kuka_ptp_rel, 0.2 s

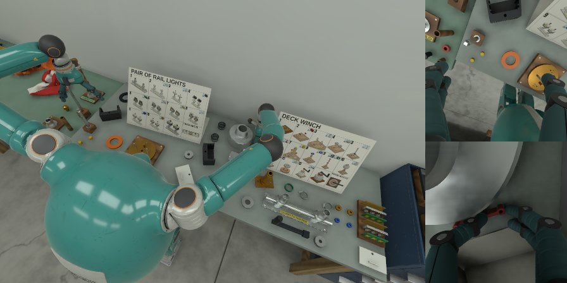R joints 98 57 -109 57 -70 67 -147, 595 -391 21, 0 -11 -99, 96 -29 3, 26, tips 0 -21 146, 12 21 148, -12 24 147. L joints 116 113 -83 125 -65 98 -27, 309 382 266, 1 0 -100, 42 -91 0, 126, tips 0 75 145, 12 -74 147, -12 -74 147. Torso joints 468. Base. Camera -124 -316 954, 54 13 -83, 36 -93 9

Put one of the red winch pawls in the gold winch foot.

R: GRIP(22.7)
R: SET_thumb({thumb_x 0.0, thumb_y 1.0, thumb_z 0.2})
R: SET_index({index_x 0.0, index_y -2.8, index_z 0.1})
